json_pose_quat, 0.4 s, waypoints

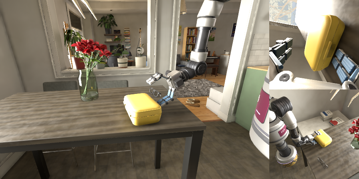R 547 49 98, 51 73 -45, -26 -37 -89, 120. Camera 233 571 321, 61 -73 -31, -77 -64 -2
{"arm": {"position": [0.547, 0.049, 0.098], "rotation": [0.498, -0.813, 0.258, -0.156], "gripper": 0.120}}

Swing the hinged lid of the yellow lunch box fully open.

{"arm": {"position": [0.559, 0.070, 0.095], "rotation": [0.498, -0.813, 0.258, -0.157]}}
